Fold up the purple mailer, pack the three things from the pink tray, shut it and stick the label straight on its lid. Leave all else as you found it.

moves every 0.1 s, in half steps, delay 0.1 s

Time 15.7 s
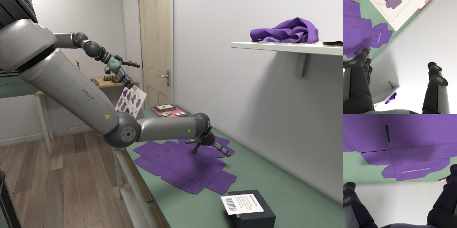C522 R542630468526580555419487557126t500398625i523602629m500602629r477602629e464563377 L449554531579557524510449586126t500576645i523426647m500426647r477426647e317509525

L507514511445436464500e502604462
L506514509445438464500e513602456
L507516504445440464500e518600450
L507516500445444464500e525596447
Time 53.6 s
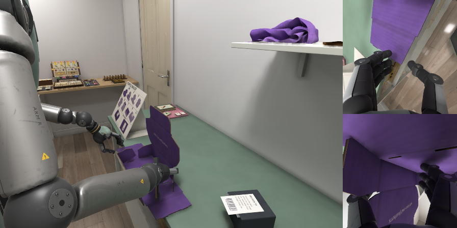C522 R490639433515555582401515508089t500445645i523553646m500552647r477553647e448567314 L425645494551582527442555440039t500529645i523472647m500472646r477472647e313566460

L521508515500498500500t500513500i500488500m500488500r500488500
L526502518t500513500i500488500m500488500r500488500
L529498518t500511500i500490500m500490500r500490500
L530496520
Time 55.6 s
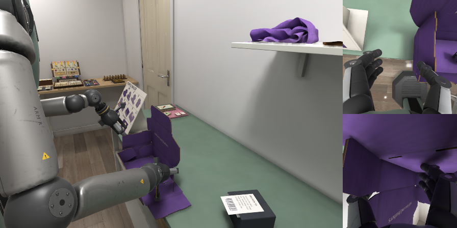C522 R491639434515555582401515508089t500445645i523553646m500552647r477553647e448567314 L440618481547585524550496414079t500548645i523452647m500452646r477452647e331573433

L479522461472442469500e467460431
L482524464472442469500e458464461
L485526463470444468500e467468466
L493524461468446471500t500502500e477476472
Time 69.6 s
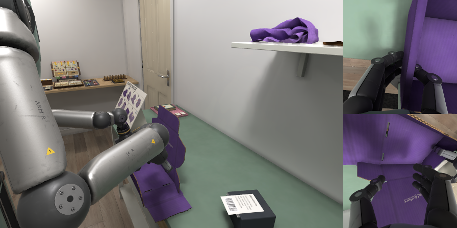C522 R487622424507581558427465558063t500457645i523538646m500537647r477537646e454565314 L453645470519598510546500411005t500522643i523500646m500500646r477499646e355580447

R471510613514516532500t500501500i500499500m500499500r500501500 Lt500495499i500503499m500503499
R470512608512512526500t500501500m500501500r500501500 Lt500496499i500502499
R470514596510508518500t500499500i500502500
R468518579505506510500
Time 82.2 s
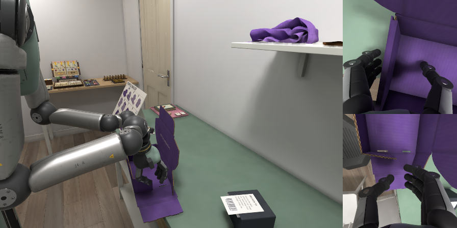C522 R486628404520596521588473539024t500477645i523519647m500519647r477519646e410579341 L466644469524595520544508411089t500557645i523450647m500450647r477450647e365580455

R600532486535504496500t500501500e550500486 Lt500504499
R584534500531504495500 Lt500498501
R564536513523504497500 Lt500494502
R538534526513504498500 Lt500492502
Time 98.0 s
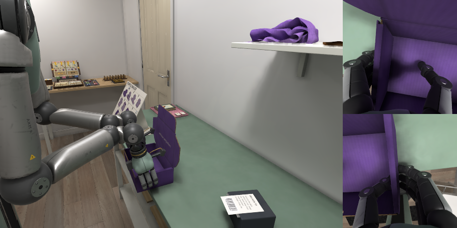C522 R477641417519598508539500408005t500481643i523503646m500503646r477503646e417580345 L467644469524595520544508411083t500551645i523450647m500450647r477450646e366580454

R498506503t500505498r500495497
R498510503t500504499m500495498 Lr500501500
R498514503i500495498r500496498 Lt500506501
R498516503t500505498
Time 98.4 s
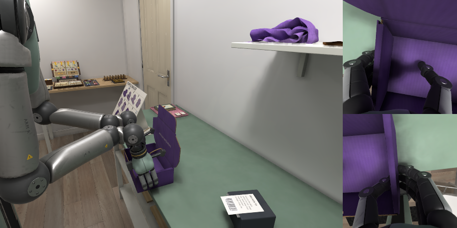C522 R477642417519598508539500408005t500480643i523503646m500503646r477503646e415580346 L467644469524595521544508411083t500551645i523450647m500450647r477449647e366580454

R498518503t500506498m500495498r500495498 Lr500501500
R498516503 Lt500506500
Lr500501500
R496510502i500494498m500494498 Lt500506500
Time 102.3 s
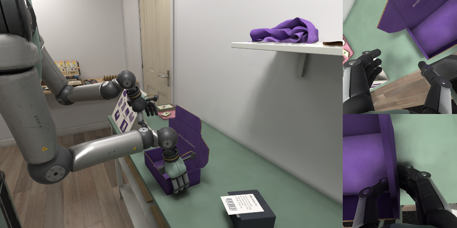C522 R506644414518598510544501410006t500479643i523503646m500503646r477503646e422579361 L474597480534590529473539412084t500552645i523450647m500450647r477450647e374570489

R496452495t500499500m500501500r500501500 L525422536526564507500
R494422494i500501500m500501500r500501500 L525424536526564507500
R494414494498494499500t500498500i500503500m500502500r500503500 L525424536526564507500
R492422493495484497500t500493500i500508500m500507500r500508500 L525424536526566507500
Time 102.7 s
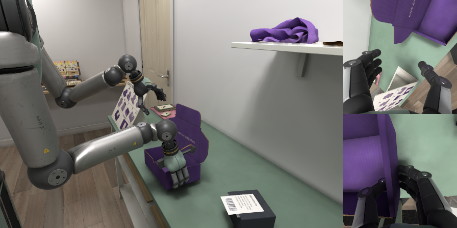C522 R505634413519598510544500410009t500477644i523504646m500504646r477504646e426580355 L480580488543586527434551445084t500552645i523450647m500450647r477450647e376572482

R492438490491472495500t500487500i500515500m500514500r500515500 L525424536526566507500
R493452489490458494500t500486501i500516501m500519501r500516501 L523430535525560506500
R491464488485446491500t500488501i500518501m500520501r500518501 L513456522516538505500
R489474487482436487500t500493501i500514501m500514500r500513500 L503484507
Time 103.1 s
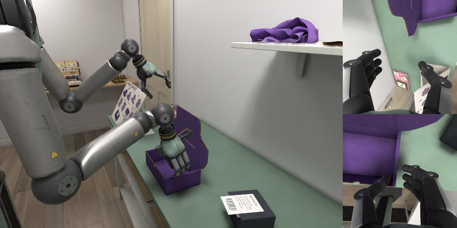C522 R505620411521597508562493422031t500467644i523516646m500516646r477517646e435578343 L486563496551584519415553492084t500552645i523450647m500450647r477450647e389573469

R491478483482432487500t500497500r500508500 L497496501
R489480484484434488500t500501500i500504500
R489480484482432487500m500501500
R493478484482432487500t500503500
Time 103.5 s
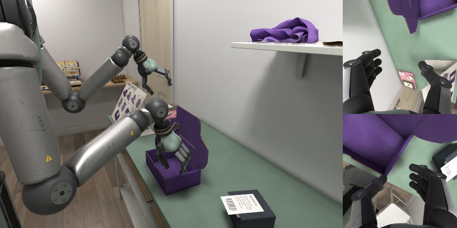C522 R503615409526596507588479457051t500461645i523529647m500530647r477529647e435577335 L486561496551584519415552499084t500552645i523450647m500450647r477450647e391572469

R493478484482432487500t500503500
R491480483483434485500t500503500
R491480483483434485500t500503500
R491478483482432487500t500503500
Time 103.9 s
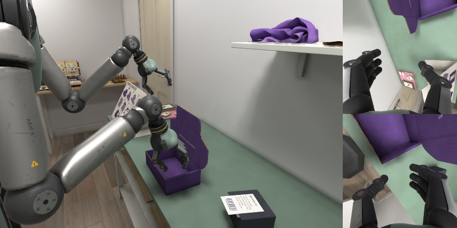C522 R502610405533594510593466515049t500464645i523530647m500530647r477530647e430577329 L487561496551584519415552498084t500552645i523450647m500450647r477450647e391572469

R490478485482432487500t500504500
R492480486482432484500
R493480484482432484500
R493478484482434487500
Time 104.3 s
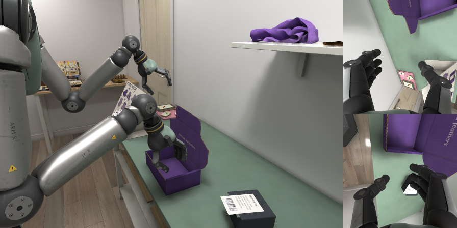C522 R500606401536592515568463563045t500467645i523530647m500530647r477530647e420578329 L486561496551584519415552498084t500552645i523450647m500450647r477450647e391572469

R493478484482432487500
R493480484482436487500
R495488490489462491500
R498496496495486497500
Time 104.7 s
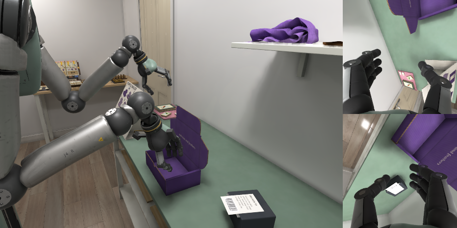C522 R499602398536591522525468592044t500468645i523530647m500530647r477530647e405578342 L486561496551584519415552498084t500552645i523450647m500450647r477450647e391572469

R501498498498498499500
hold
hold
hold
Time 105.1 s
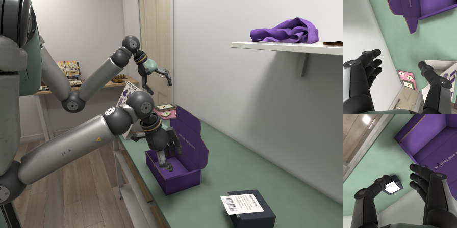C522 R499601397536591522518470594044t500468645i523530647m500530647r477530647e404578343 L487561496551584519415552498084t500552645i523450647m500450647r477450647e391572469

R496496500 L495496501
R494496499
hold
hold
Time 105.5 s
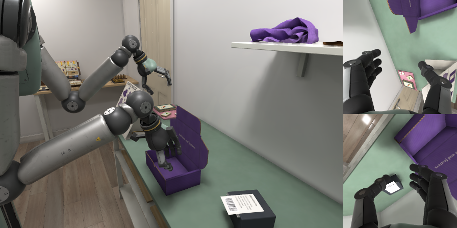C522 R499601397536591522518470594044t500468645i523530647m500530647r477530647e404578343 L486561497551584519415552498084t500552645i523450647m500450647r477450647e391572469

hold
B500501498
B499506492
R498498499 B497513484
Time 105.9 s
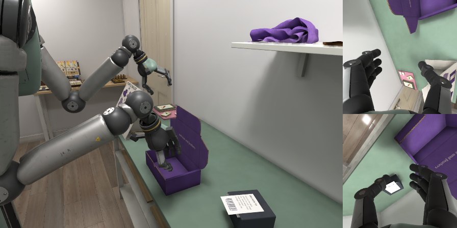C522 R499601397536591522519470594044t500468645i523530647m500530647r477530647e403578343 L487561496551584519415552499084t500552645i523450647m500450647r477450647e391572469

B495519475
B494525466
B494532458
B493537451
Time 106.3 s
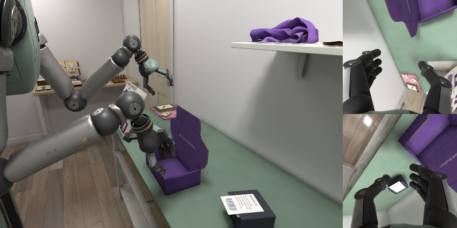C522 R492601393538591519527470591044t500468645i523530647m500530647r477530647e394578346 L489561493552584514415552506084t500552645i523450647m500450647r477450647e391572473

B492542445
B491547438
B491550433
B491554428
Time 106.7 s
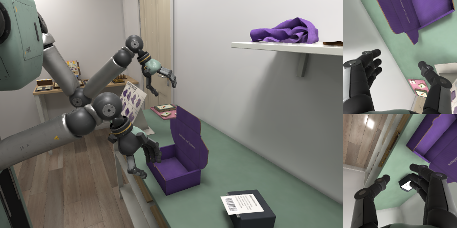C522 R478601387540591512543470585044t500468645i523530647m500530647r477530647e375578358 L492561486554584505417552521084t500552645i523450647m500450647r477450647e392572484

B490557424
B490559422
B490560421
B490562419
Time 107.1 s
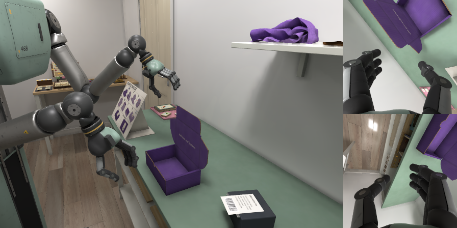C522 R458601384542591502561470573044t500468645i523530647m500530647r477530647e352578379 L495561477554584492424552540084t500552645i523450647m500450647r477450647e398572497

B490562419
B490561420
B490558422
B490557424
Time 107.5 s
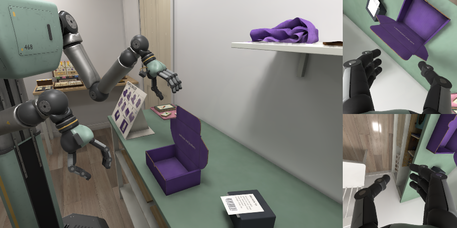C522 R440601385542591493576470558044t500468645i523530647m500530647r477530647e333578407 L496561468551584481435552555084t500552645i523450647m500450647r477450647e406572510

B491554428
B491551433
B492546438
B492541445
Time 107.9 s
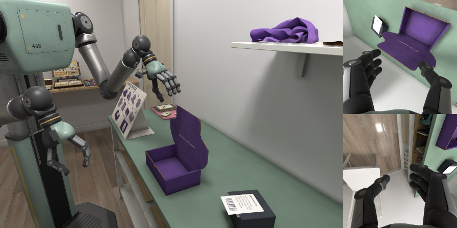C522 R420601390538591483588470538044t500468645i523530647m500530647r477530647e322578435 L495561457544584469450552569084t500552645i523450647m500450647r477450647e417572519

B493536452
B493531459
B495525466
B496519475
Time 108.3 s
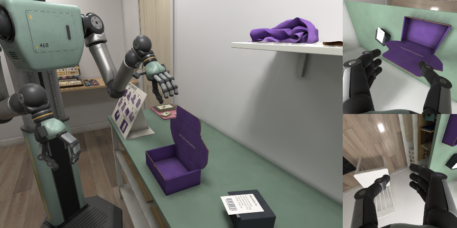C522 R409601396536591477592470525044t500468645i523530647m500530647r477530647e318578455 L493561451539584463460552576084t500552645i523450647m500450647r477450647e425572523

B497512483
B498505492
hold
hold
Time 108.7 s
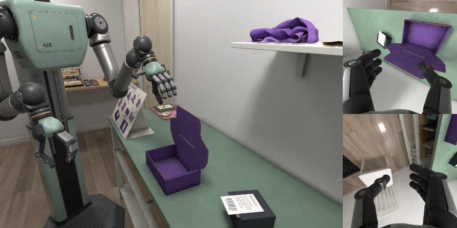C522 R406601398535591476593470521044t500468645i523530647m500530647r477530647e318578462 L492561449538584461464552577084t500552645i523450647m500450647r477450647e427572525

hold
hold
hold
R500496503 L500496503
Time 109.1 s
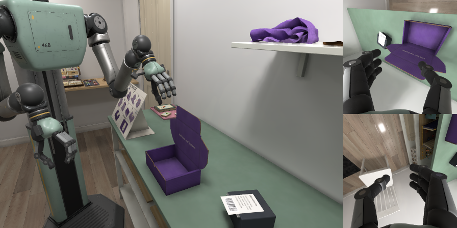C522 R406601397535591476593470521044t500468645i523530647m500530647r477530647e317578462 L492561449538584461464552577084t500552645i523450647m500450647r477450647e427572525

R498486501e502488499 L498486501e500486497
R498472501e502474499 L498472501e499472498
R498468501e502468499 L498468501e500468500
R498476501e502476499 L497476502e500476500
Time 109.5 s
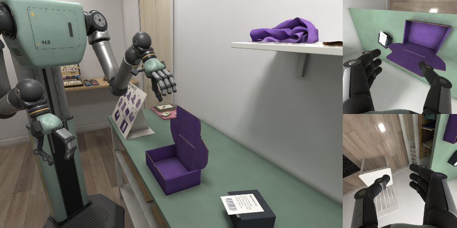C522 R406597397535591476593470521044t500468645i523530647m500530647r477530647e318575462 L492557449538584461464552577084t500552645i523450647m500450647r477450647e428569525

hold
R498498501
hold
hold
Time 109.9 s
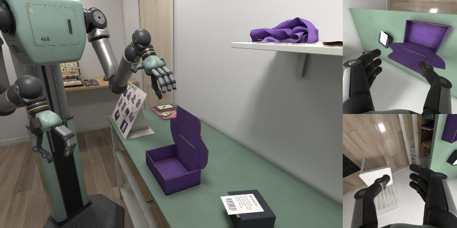C522 R406595397535591476593470521044t500468645i523530647m500530647r477530647e318572462 L492555449538584461464552577084t500552645i523450647m500450647r477450647e427566525

hold
Lt500501500i500499500m500499500r500499500
Lt500511499i500489500m500489500r500489500
Lt500529494i500470495m500475496r500470495
Lt500541485i500461488m500459487r500461488
Lt500537482i500464484m500461483r500464484
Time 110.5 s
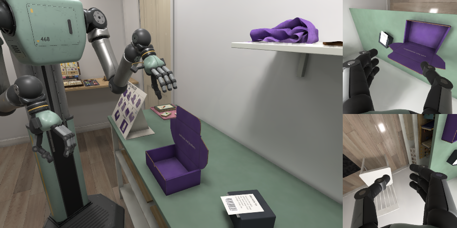C522 R406595397535591476593470521044t500468645i523530647m500530647r477530647e318572462 L492555449538584461464552577106t500563645i523437647m500439646r477437647e427566525

Lt500526484m500475487
Lt500514490i500486491m500487492r500486491
Lm500494496
Lt500507494
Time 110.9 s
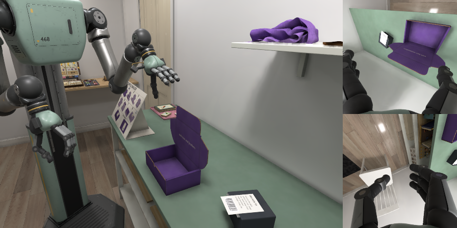C522 R406595397535591476593470521044t500468645i523530647m500530647r477530647e318572462 L492555449538584461464552577126t500595631i523402631m500401631r477401631e427566525

Lt500504496
L503498515500496500500t500499501i500503502m500503502r500503502
L522498556498488497500t500496504i500506504m500506504r500506504
L539500595498480494500
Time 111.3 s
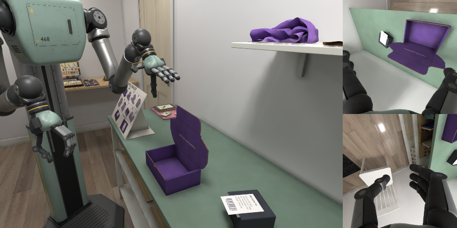C522 R406595397535591476593470521044t500468645i523530647m500530647r477530647e318572462 L492555450538584462463552577126t500601626i523399629m500399629r477398629e428566526

L546500612498476494500t500495504i500506503m500506503r500505503
L546498612498476494500t500494505i500505503m500505503r500505503
L545498610498476494500i500504502m500504502r500505502
L543500607498474494500t500497502i500501501m500501501r500501500
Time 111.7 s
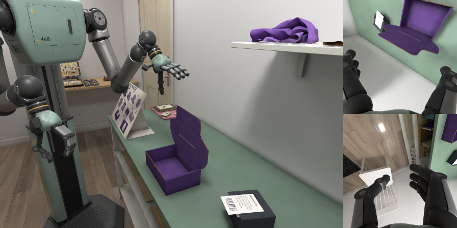C522 R406595397535591476593470521044t500468645i523530647m500530647r477530647e318572462 L502555472548582467453555569126t500596631i523406634m500407634r477405633e426569538

L540504606499474496500t500500501
L537510609502476496500t500499501i500501500m500501500r500501501
L532516609503476500500t500495503i500503501m500503501r500504502
L527520608502474503500t500499500i500501500m500501500r500501501
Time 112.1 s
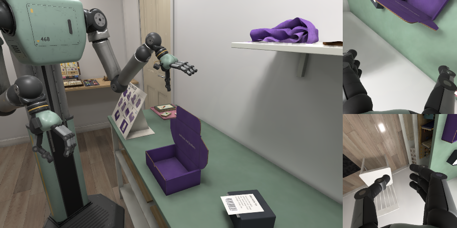C522 R406595397535591476593470521044t500468645i523530647m500530647r477530647e318572462 L512557496555580476443557559126t500594633i523408635m500408635r477407634e423570547

L522528609505474507500m500499500
L519532611505476507500t500502499r500499500
L518532609503476508500
L518532609504474509500
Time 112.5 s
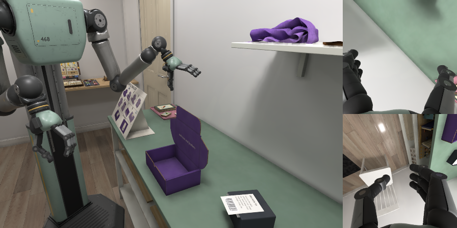C522 R406595397535591476593470521044t500468645i523530647m500530647r477530647e318572462 L517562517555582487432554549126t500592633i523409635m500409635r477408635e420571553

L514530612504474509500
L507528612502476510500
L500526612501476512500
L493522612500476514500
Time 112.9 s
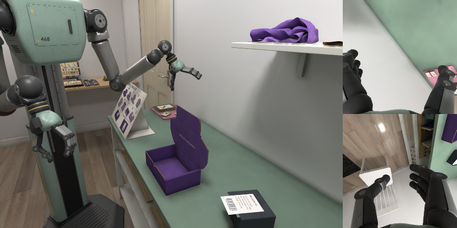C522 R406595397535591476593470521044t500468645i523530647m500530647r477530647e318572462 L521570542551586498420548536126t500593633i523409635m500408635r477408635e419571556

L487520614500474514500e510492535
L483518612499476516500e511490536
L481520613499476516500
L481520613499476516500
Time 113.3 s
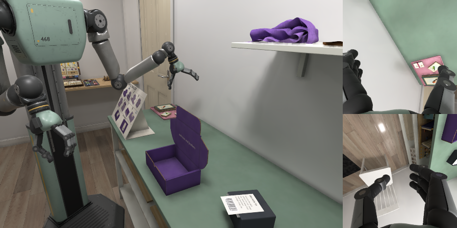C522 R406595397535591476593470521044t500468645i523530647m500530647r477530647e318572462 L519576571539592506409537518126t500593633i523409635m500408635r477408635e421570562

L477524611497476517500
L473528609496476515500
L467536603496478515500
L462542600494478516500
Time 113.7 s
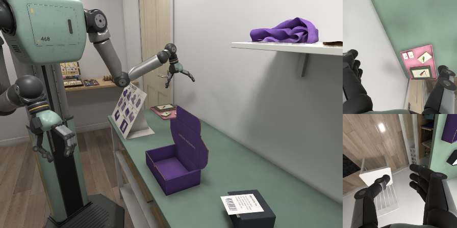C522 R406595397535591476593470521044t500468645i523530647m500530647r477530647e318572462 L514582596526596509403526500126t500593633i523409635m500408635r477408635e423567568

L458548597493478515500
L454550595492480513500
L453552594491480516500
L455552592491480516500
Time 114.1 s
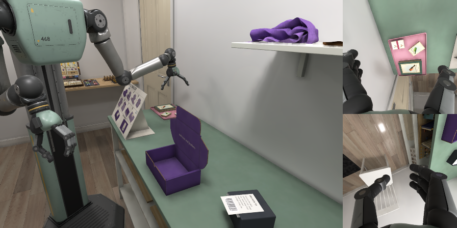C522 R406595397535591476593470521044t500468645i523530647m500530647r477530647e318572462 L506593617513599506403514483126t500593633i523409635m500408635r477408635e425565572

L457556593494480512500
L458560590494480509500
L460564586496482508500
L462570582499484506500
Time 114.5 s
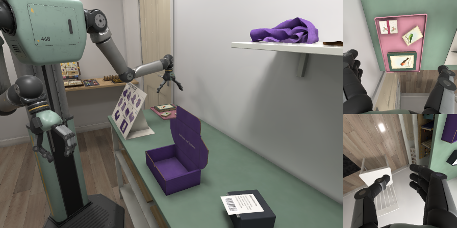C522 R406595397535591476593470521044t500468645i523530647m500530647r477530647e318572462 L496607638502600500405503467126t500593633i523409635m500408635r477408635e429561579

L466576580501486502500
L472568568502488499500
L484536536
L494508509
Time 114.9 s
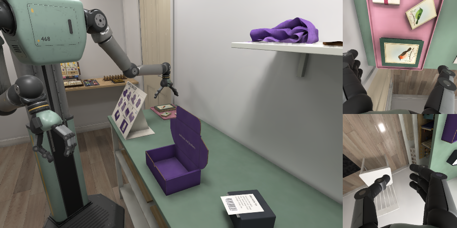C522 R406595397535591476593470521044t500468645i523530647m500530647r477530647e318572462 L489623655500600499410499457126t500593633i523409635m500408635r477408635e434556586

hold
hold
hold
hold
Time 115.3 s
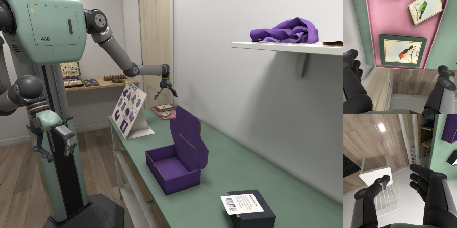C522 R406595397535591476593470521044t500468645i523530647m500530647r477530647e318572462 L489624656500600499410500457126t500593633i523409635m500408635r477408635e434555586

L496498501
hold
hold
L494534499t500499501m500502501r500503501
